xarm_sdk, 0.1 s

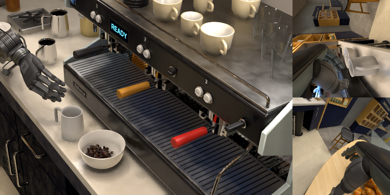R 568 -452 389, 0 0 -100, 100 0 0, 114, tips 18 -13 147, 25 124 148, 5 125 149, -15 125 145, -33 123 122. L 658 472 136, 54 63 -55, -80 59 -11, 34, tips 18 -29 148, 25 -81 149, 5 -81 149, -15 -82 145, -33 -84 130. Camera 1886 -228 1041, -62 56 -55, 65 76 4
right.set_servo_cartesian([568.1, -451.9, 389.0, -179.8, -0.1, 90.0])
right.set_gripper_position(850)
right.move_thumb(17.7, -12.6, 147.0)
right.move_index(25.1, 124.1, 148.4)
right.move_middle(4.7, 124.6, 149.1)
right.move_ring(-14.9, 125.1, 144.7)
right.move_little(-33.4, 122.9, 122.4)
left.set_servo_cartesian([658.0, 471.5, 135.9, -168.8, 55.6, -116.9])
left.set_gripper_position(250)
left.move_thumb(17.8, -29.5, 148.0)
left.move_index(25.1, -80.5, 149.2)
left.move_middle(4.6, -81.0, 149.3)
left.move_ring(-14.7, -81.7, 144.8)
left.move_little(-32.7, -84.4, 130.0)

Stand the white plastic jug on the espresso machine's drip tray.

right.set_servo_cartesian([567.9, -451.7, 389.2, -179.9, 0.0, 90.0])
left.set_servo_cartesian([630.2, 462.8, 115.9, -166.7, 59.7, -126.3])
left.set_gripper_position(243)
left.move_thumb(17.8, -30.7, 148.0)
left.move_index(25.1, -80.6, 149.3)
left.move_middle(4.6, -81.1, 149.3)
left.move_ring(-15.7, -81.3, 144.8)
left.move_little(-32.7, -84.1, 129.9)
